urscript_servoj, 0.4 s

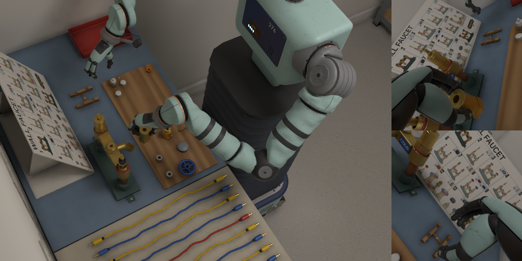R joints 63 74 -80 115 57 -54 81, 476 -252 145, 1 1 -100, 98 19 1, 45, tips 12 10 104, 21 68 105, 5 68 105. L joints 36 17 -35 106 56 -99 48, 456 13 145, 0 -1 -100, -81 59 -1, 25, tips 13 -20 104, 20 -58 105, 6 -57 105. Torso joints 343. Base. Camera 813 695 1458, -32 -40 -86, -86 50 9
servoj([1.0993, 1.2897, -1.4042, 2.0070, 0.9875, -0.9508, 1.4103]) # right
rq_move(113) # right
set_thumb([0.012, 0.010, 0.104]) # right
set_index([0.021, 0.068, 0.105]) # right
set_middle([0.005, 0.068, 0.105]) # right
servoj([0.6287, 0.3001, -0.6195, 1.8453, 0.9848, -1.7213, 0.8405]) # left
rq_move(177) # left
set_thumb([0.013, -0.020, 0.104]) # left
set_index([0.020, -0.058, 0.105]) # left
set_middle([0.006, -0.057, 0.105]) # left
set_torso([0.343])
set_base([0.000, 0.000, 0.0000])

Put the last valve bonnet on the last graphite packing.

servoj([1.0991, 1.2904, -1.4040, 2.0086, 0.9868, -0.9516, 1.4115]) # right
servoj([0.8051, 0.3465, -0.4850, 1.7873, 1.1999, -1.8942, 0.9128]) # left
rq_move(224) # left
set_thumb([0.014, -0.036, 0.100]) # left
set_index([0.019, -0.050, 0.103]) # left
set_middle([0.005, -0.052, 0.103]) # left
